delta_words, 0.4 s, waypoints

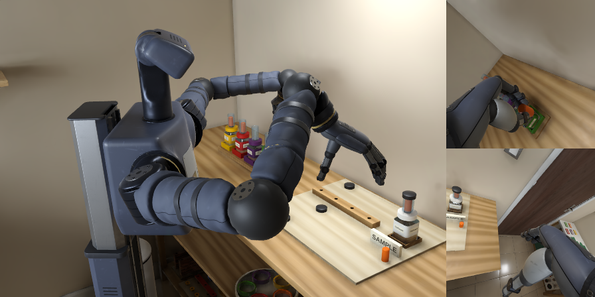R 244 469 933, 0 100 0, 100 0 -9, 96, tips 15 -12 123, 21 106 124, 4 106 125, -13 107 122, -28 104 102. L 208 633 1728, 1 100 0, 8 -1 -100, 13, tips 15 -32 124, 24 -58 126, 6 -61 125, -10 -42 58, -22 -41 53. Base. Camera 857, -2 39 92, 100 5 0

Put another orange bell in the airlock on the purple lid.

R right 0 tipaway 0 L left 110 up 20 away 107 ccw 1 tipleft 1 close 13t501494499i499503499m499502499r500499499l500500500 B500500500
